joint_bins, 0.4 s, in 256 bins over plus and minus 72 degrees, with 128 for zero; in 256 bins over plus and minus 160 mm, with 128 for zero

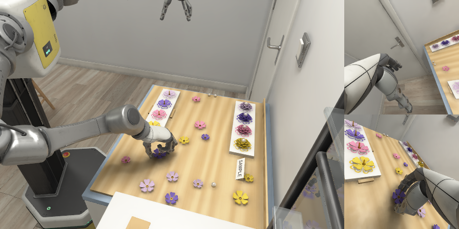R joints 28 83 -60 125 32 -39 57, 538 -363 42, 1 0 -100, 95 30 1, 45, tips 13 19 134, 26 80 135, 7 81 135, -11 43 69. L joints 74 62 -53 123 63 -91 73, 643 188 336, 0 0 -100, -100 0 0, 104, tips 9 10 133, 25 -112 135, 6 -113 135, -11 -113 131. Torso joints 739. Base. Camera 524 -952 702, 8 77 -64, 100 -9 1

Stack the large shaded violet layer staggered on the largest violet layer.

137 115 130 139 123 93 150 104 128 128 128 128 128 128 128 128 128 128 128 128 128 128 128 128 128 128 128 255 128 128 128 128 128 128 128 128 128 128 128 128 127 128 128 128
